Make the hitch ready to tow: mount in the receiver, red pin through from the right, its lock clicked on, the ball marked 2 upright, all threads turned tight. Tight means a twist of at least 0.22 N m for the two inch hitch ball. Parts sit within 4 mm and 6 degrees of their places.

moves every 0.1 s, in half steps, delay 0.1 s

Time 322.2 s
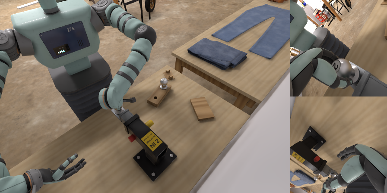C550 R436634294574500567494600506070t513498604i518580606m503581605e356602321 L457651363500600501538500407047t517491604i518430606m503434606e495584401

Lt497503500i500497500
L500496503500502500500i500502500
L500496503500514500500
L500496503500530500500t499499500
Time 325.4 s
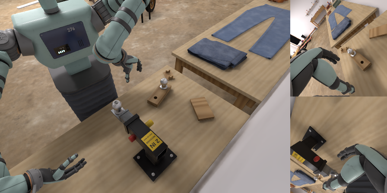C550 R437634294574500567494600506070t513498604i518580606m503581605e356603320 L481615378499600499442499418070t513502604i517419606m504420605e498540421

L523492516
L508496506
hold
hold
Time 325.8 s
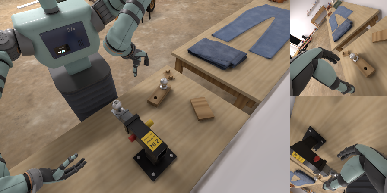C550 R437634294574500567494600506070t513498604i518580606m503581605e356603320 L489612384500600500442500418070t513502604i517419606m504420605e500538426

hold
hold
L499498504
hold
L500498503
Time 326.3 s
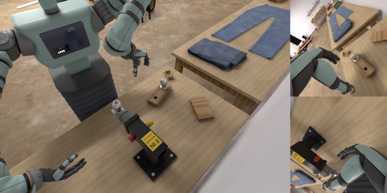C550 R437634294574500567494600506070t513498604i518580606m503581605e356603320 L489612384500600500442500418070t513502604i517419606m504420605e500538426

hold
hold
hold
L499498504
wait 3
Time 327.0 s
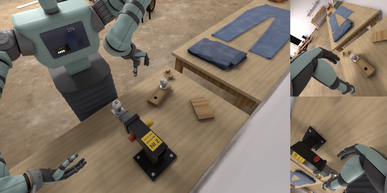C550 R437634294574500567494600506070t513498604i518580606m503581605e356603320 L489612384500600500442500418070t513502604i517419606m504420605e500538427

hold
hold
hold
hold
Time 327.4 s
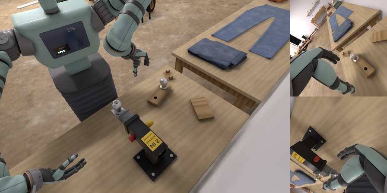C550 R437634294574500567494600506070t513498604i518580606m503581605e356603320 L489612384500600500442500418070t513502604i517419606m504420605e500538427

hold
hold
hold
hold
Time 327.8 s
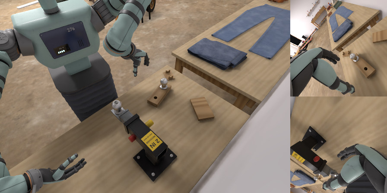C550 R437634294574500567494600506070t513498604i518580606m503581605e356603320 L489612384500600500442500418070t513502604i517419606m504420605e500538426

done
